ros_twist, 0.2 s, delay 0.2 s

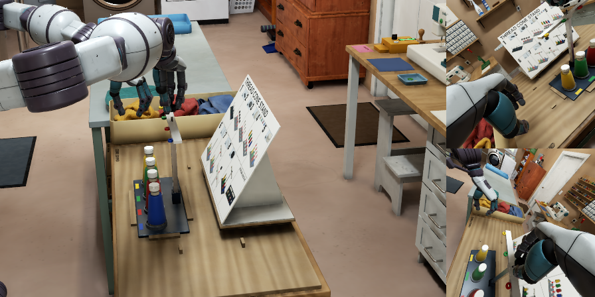R 677 -2 320, 0 1 -100, 50 87 1, 17, tips 22 37 154, 34 73 155, 9 75 154. L 571 329 186, 0 -1 -100, -98 21 -1, 36, tips 22 -30 154, 34 -86 155, 9 -86 155. Base. Camera 563 -1747 971, 13 90 -41, 99 -15 -2

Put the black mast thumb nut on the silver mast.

right_twist: {linear: {x: -0.001, y: 0.000, z: -0.026}, angular: {x: 0.00, y: 0.00, z: 0.00}}
right_gripper: {position: 0.002}
right_thumb: {thumb_x: 0.000, thumb_y: 0.000, thumb_z: 0.000}
right_index: {index_x: 0.000, index_y: 0.000, index_z: 0.000}
right_middle: {middle_x: 0.000, middle_y: 0.000, middle_z: 0.000}
left_twist: {linear: {x: 0.000, y: 0.000, z: 0.000}, angular: {x: 0.00, y: 0.00, z: 0.00}}
left_gripper: {position: 0.036}
left_thumb: {thumb_x: 0.000, thumb_y: 0.000, thumb_z: 0.000}
left_index: {index_x: 0.000, index_y: 0.000, index_z: 0.000}
left_middle: {middle_x: 0.000, middle_y: 0.000, middle_z: 0.000}
cmd_vel: {linear: {x: 0.000, y: 0.000}, angular: {z: 0.00}}
